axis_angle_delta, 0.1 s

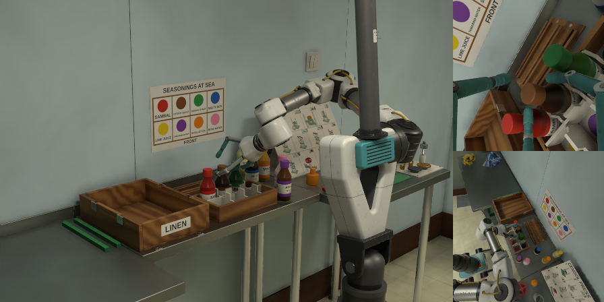R 603 19 971, 83 6 -55, -55 -4 -84, 59, tips 0 -36 199, 31 18 199, -31 18 200. Base. Camera -880 1228 1555, 74 -61 -27, -64 -77 1

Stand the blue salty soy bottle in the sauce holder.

position: 0.0 0.0 0.6; gripper: 5.5; thumb: 0.0 0.2 0.0; index: -0.3 -0.1 0.0; middle: 0.4 -0.2 -0.1
